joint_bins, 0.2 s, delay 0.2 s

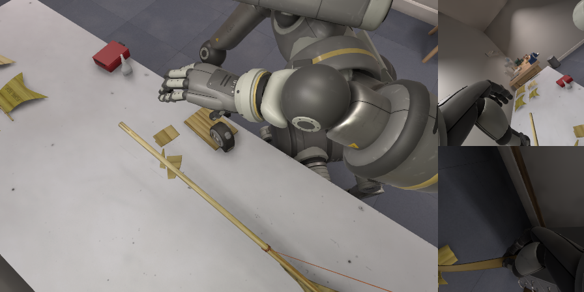R joints 91 10 -117 70 0 -60 67, 576 -18 315, 12 -46 -88, 77 60 -21, 0, tips 13 34 103, 18 43 105, 3 42 105, -10 38 102, -23 40 92. L joints 103 121 -15 129 141 -42 -11, 572 272 1092, 38 -26 -89, -74 50 -45, 66, tips 12 0 104, 18 -79 105, 4 -78 106, -11 -79 102, -23 -80 90. Torso joints 12. Camera 578 566 1466, -8 -48 -87, -99 14 1

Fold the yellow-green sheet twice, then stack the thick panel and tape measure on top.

127 125 123 120 129 134 131 0 128 128 128 128 128 128 128 128 128 128 128 128 128 128 128 128 128 128 128 128 128 128 209 128 128 128 128 128 128 128 128 128 128 128 128 128 128 128 128
